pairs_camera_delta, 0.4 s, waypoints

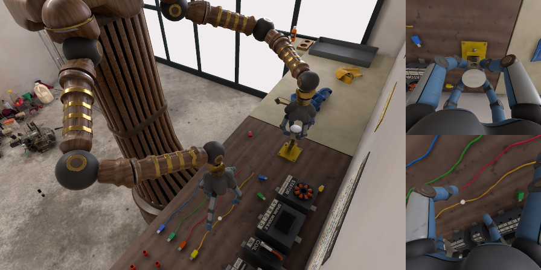R 83 265 1027, 17 72 67, 90 16 -40, 88, tips 0 -60 179, 146 0 158, 0 48 179, -145 0 158. L 442 -16 1172, 8 70 71, -18 -69 70, 46, tips 0 33 178, 32 0 178, 0 -33 178, -34 0 178. Base. Camera 1016, -8 -70 -71

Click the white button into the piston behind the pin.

R: position x=-8 y=+43 z=-6 rotation rx=+1.6 ry=-3.0 rz=+2.0 grip=-39 thumb thumb_x=+0 thumb_y=+21 thumb_z=-9 index index_x=+0 index_y=+0 index_z=+0 middle middle_x=+0 middle_y=-20 middle_z=-15 ring ring_x=+0 ring_y=+0 ring_z=+0 | L: position x=+0 y=+0 z=+0 rotation rx=-0.1 ry=-0.1 rz=+0.0 grip=-15 thumb thumb_x=-1 thumb_y=-13 thumb_z=-6 index index_x=-15 index_y=+0 index_z=-7 middle middle_x=-1 middle_y=+18 middle_z=-8 ring ring_x=+21 ring_y=+1 ring_z=-10 | base forward=+0 left=+0 turn_left=+0.0
